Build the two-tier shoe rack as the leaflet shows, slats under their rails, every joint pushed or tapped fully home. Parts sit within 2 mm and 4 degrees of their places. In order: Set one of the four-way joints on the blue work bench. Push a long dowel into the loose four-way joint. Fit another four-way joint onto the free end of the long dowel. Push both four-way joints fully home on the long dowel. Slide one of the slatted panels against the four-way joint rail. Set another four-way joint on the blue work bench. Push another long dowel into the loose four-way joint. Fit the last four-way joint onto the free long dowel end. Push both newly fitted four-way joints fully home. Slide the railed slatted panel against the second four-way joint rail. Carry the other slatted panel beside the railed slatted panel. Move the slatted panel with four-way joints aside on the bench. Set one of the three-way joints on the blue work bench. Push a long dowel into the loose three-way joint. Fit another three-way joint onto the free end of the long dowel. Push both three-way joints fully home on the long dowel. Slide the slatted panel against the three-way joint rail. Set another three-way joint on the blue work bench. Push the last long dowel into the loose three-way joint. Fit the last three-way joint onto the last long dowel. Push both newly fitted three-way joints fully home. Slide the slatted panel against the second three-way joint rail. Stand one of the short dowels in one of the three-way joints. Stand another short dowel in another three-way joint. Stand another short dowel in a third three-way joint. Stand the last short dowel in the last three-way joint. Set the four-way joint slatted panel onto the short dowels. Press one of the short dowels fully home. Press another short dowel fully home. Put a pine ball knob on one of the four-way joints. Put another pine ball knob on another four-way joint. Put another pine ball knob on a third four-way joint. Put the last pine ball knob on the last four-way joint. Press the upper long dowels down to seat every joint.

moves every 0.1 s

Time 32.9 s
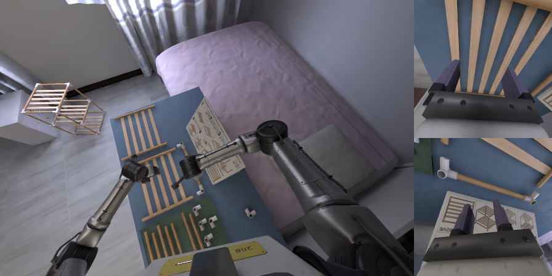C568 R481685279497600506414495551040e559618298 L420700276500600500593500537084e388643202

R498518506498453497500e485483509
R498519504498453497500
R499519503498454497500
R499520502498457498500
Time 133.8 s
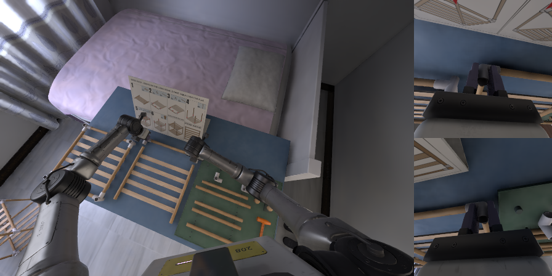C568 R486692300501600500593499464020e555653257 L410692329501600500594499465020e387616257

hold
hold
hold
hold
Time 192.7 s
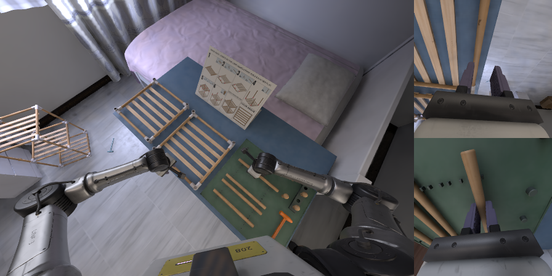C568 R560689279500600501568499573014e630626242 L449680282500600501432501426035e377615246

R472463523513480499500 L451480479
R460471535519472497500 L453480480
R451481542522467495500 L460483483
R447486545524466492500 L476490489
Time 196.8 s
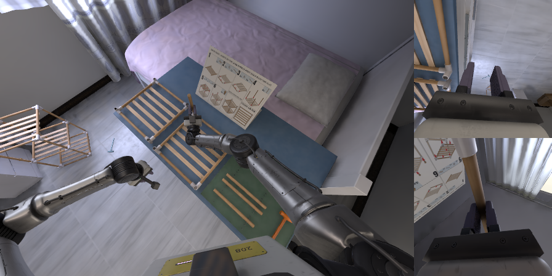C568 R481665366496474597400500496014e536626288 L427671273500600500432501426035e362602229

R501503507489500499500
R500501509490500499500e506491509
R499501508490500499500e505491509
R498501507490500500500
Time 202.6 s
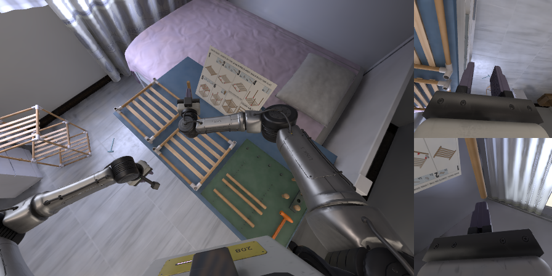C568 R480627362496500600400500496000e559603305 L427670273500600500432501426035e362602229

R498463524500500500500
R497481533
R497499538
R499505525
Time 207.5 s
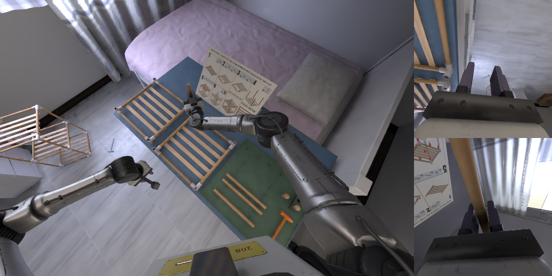C568 R478652377473503596404499473016e556611302 L427670273500600501432501426035e362602229

hold
hold
R500500498501500500500
R500500496502500500500
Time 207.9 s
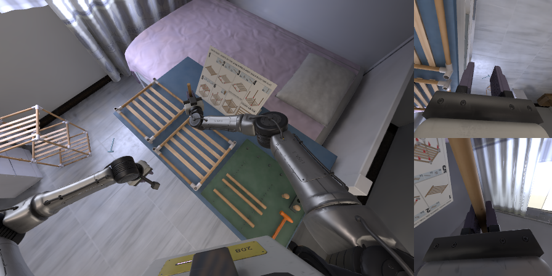C568 R478652377473503596404500473014e555611302 L427670273500600500432501426035e362602229

R501500495503500500500
R501500495503500501500
hold
hold
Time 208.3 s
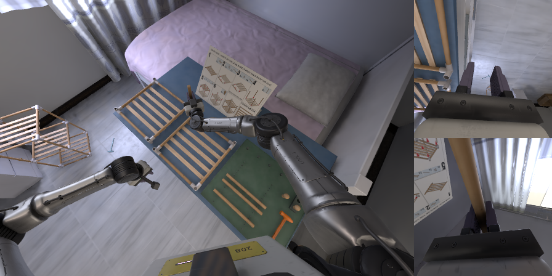C568 R478651375473499596404500473014e556612301 L427670273500600500432501426035e362602229

hold
R500501500
R500501500499500500500
R499501500
hold
R500501500
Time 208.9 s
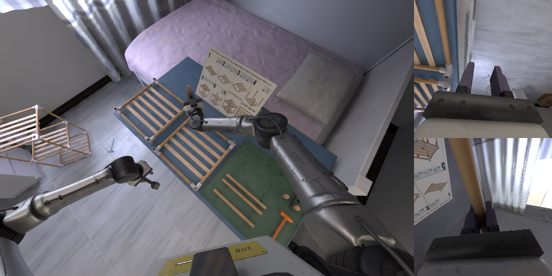C568 R478651375473500596404500473014e556611301 L427670273500600500432501426035e362602229

hold
hold
R500501499500500500522
hold
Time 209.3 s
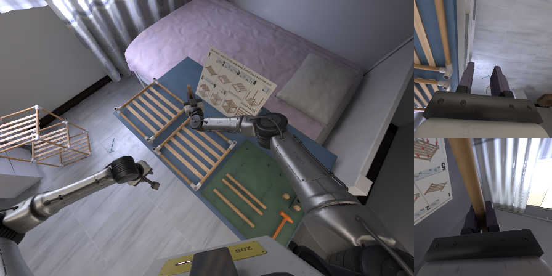C568 R478651375473500596404500473014e556611301 L427670273500600500432501426035e362602229

hold
hold
hold
hold
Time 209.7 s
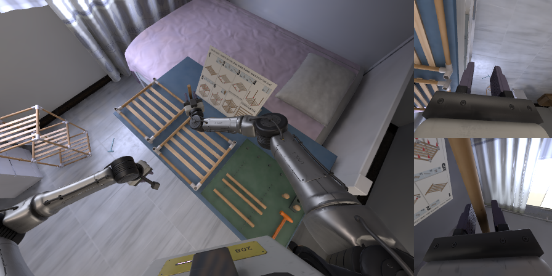C568 R478652375473500596404500473036e556612301 L427670273500600500432501426035e362602229

hold
hold
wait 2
R504496486e511495503 L522502491500500500506
R508492472 L546503482
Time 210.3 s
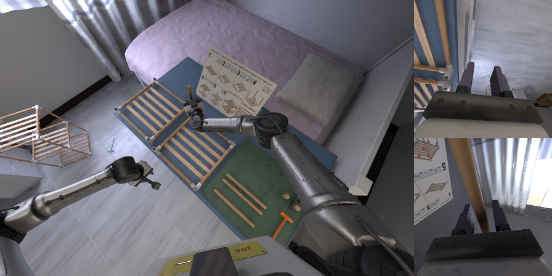C568 R479651373473500596404500473036e558611302 L430671272500600500432500426035e363603230

R513492467 L561504476
R512493469 L563504475
R505494481 L561504475
R501497493 L561504475
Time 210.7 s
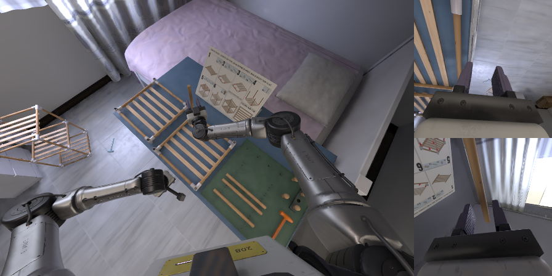C568 R482648361473500596404500473036e566610302 L456672261500600501432501426041e377619241

L562504475
L563504475
L562504475
L562504475
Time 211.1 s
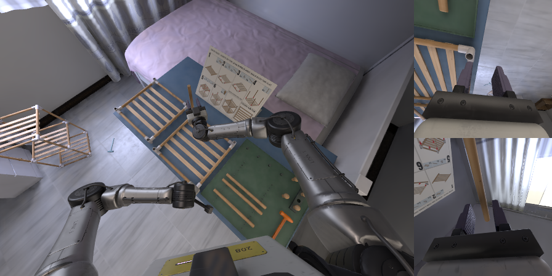C568 R482647361473500596404500473036e566610302 L482674250500600501432501426041e401635248

L562504475499501500500
L562504474
L561504475500500500500e566513509
L562503475e567501517
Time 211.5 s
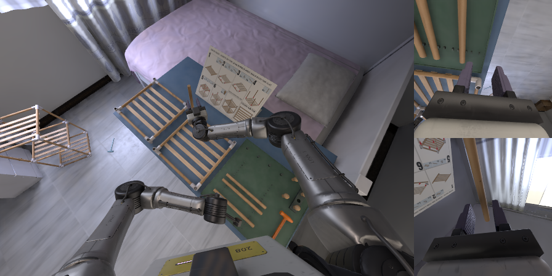C568 R482648361473500596404500473036e566610302 L509676238500600500432500427041e429645251

L561503476e568498514
L560505476e564502499
L555507477
L547508480
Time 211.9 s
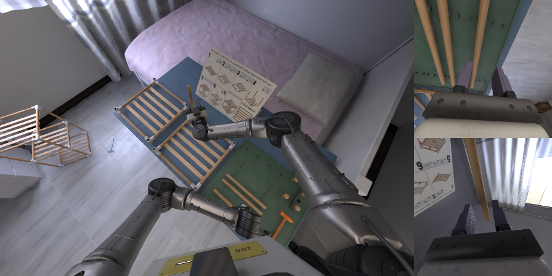C568 R482648361473500596404500473036e566610302 L534678227500600500432500427041e457646251

L532515487
L517519493e515499497
L505514498e505497502
hold
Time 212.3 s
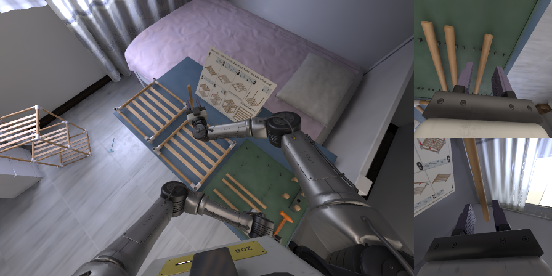C568 R482648361473500596404500473036e566610302 L543684223500600500432500426041e466646248

hold
hold
L500500499
hold
L500500500
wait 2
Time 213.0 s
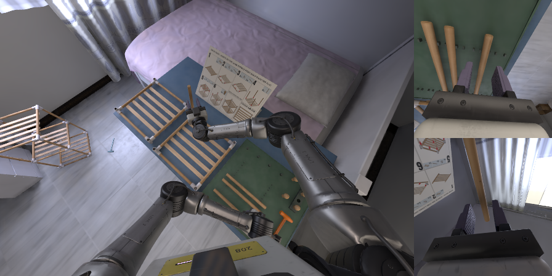C568 R482648361473500596404500473036e566610302 L543684223500600500432500427041e466646248

L494508505500500500486
L489516510
L486519512
L487518511
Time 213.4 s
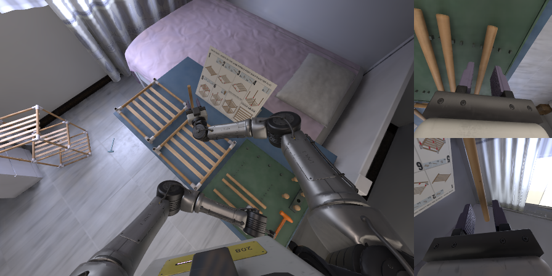C568 R482648361473500596404500473036e566610302 L540690226500600500432500427031e461646249

L492516506
L497513502500501500474
L500508500
L501503500500500500500
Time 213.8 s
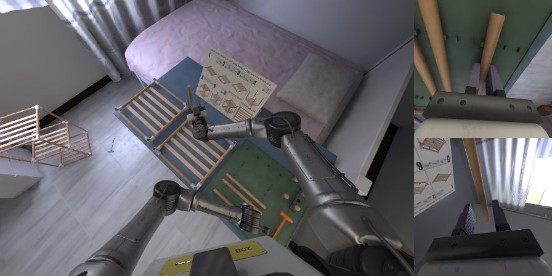C568 R482648361473500596404500473036e566610302 L538695228500600500431500427015e459647249

L500502500
hold
hold
L500488500
L498474501500498499500
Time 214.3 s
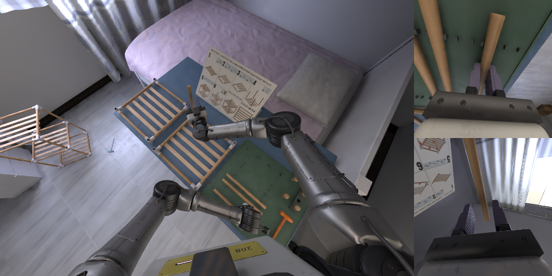C568 R482648361473500596404500473036e566611302 L537693228500600500432500427014e459646250

L490464506500489496500
L479465512499479492500
L468474517498469488500
L460484521496462485500
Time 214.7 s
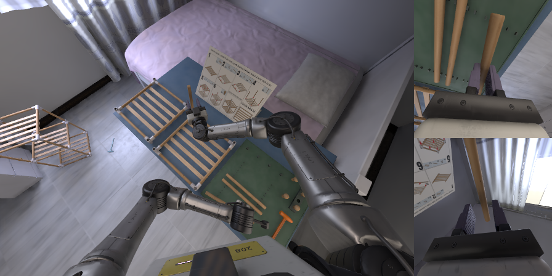C568 R482648361473500596404500473036e566610302 L530679233511599500455505411014e446647250

L457489522493459484500
L456491523491459483500
L457491524489460483500
L457491524487461483500
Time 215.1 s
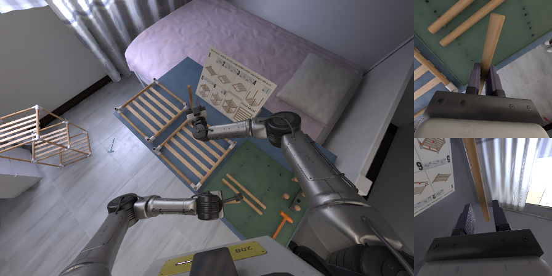C568 R482648361473500596404500473036e566610302 L512675243535594500514495401014e416650236

L457491524484463483500
L457491524482464483500
L457491524480465483500
L457491523478466483500
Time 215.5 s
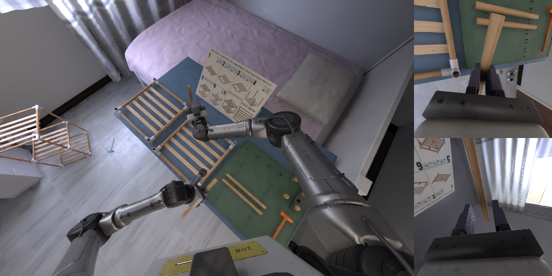C568 R482648361473500596404500473036e566610302 L494671254557582501557462427014e393644220

L457490523476468482500
L457490524474470482500
L456490524472471482500
L457490524470473482500
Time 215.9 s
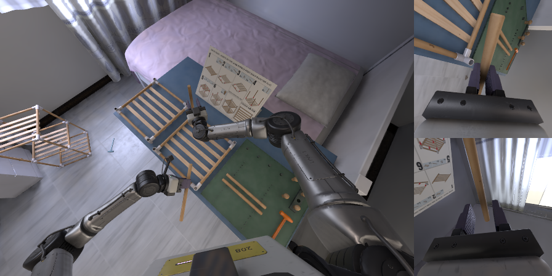C568 R482648361473500596404500473036e566610302 L475666264575566503565427479014e378633210

L457490523468475482500
L457489523467477482500
L457489523466480481500
L457489523465482481500
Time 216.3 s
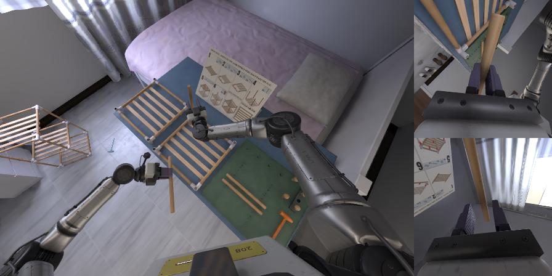C568 R482648361473500596404500473036e566610302 L456662275589546503542418539014e371626206

L457488523464484481500
L456488523463486482500
L456488524462489481500
L456489524461491481500
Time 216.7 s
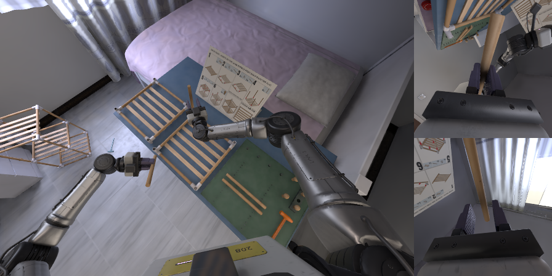C568 R482648361473500596404500473036e566610302 L437657285597523503510447584014e370624208

L459491522463493482500
L462495520466496484500
L472503515474498488500
L484510509483500492500
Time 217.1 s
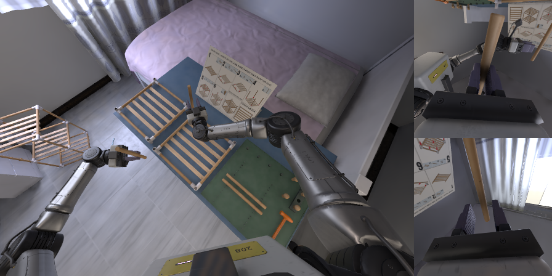C568 R482648361473500596404500473036e566610302 L421655294600503504496492600014e372624216

L494509503492500496500
hold
hold
hold
